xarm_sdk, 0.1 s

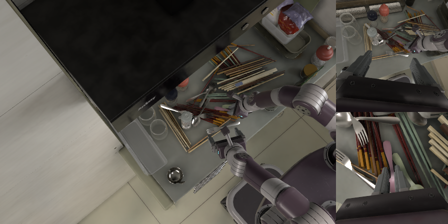R 504 -50 22, 32 21 -93, 54 -84 0, 17. L 414 124 284, 57 -29 -77, -45 -89 1, 94. Base. Camera 280 441 1579, 25 -16 -95, -65 -76 -4
right.set_servo_cartesian([503.6, -50.2, 22.4, -179.8, -22.2, 32.4])
right.set_gripper_position(150)
left.set_servo_cartesian([413.9, 123.6, 284.4, 179.6, -39.5, -26.5])
left.set_gripper_position(850)
base.move(0.0, 0.0, 0.0)

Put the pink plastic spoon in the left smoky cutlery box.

right.set_servo_cartesian([504.0, -50.8, 22.4, -179.8, -22.2, 32.4])
right.set_gripper_position(0)
left.set_servo_cartesian([414.1, 123.6, 284.4, 179.6, -39.5, -26.5])
